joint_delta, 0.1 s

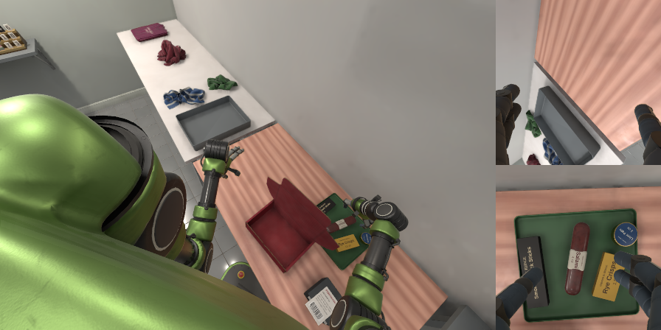R joints 3 9 86 33 -71 100, 592 -207 157, 21 -13 -97, -38 -92 4, 82, tips 0 -50 146, 12 49 147, -12 49 147. L joints 23 -7 118 -4 -108 -25, 476 369 251, 66 6 -75, -75 7 -66, 126, tips 0 75 145, 12 -74 147, -12 -74 147. Torso joints 812. Base. Camera 91 38 1005, 46 30 -84, 54 -84 0

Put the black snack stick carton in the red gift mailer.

R482513463507511509489t500508500i500491500m500491500 L500499501500500500500 B500500500
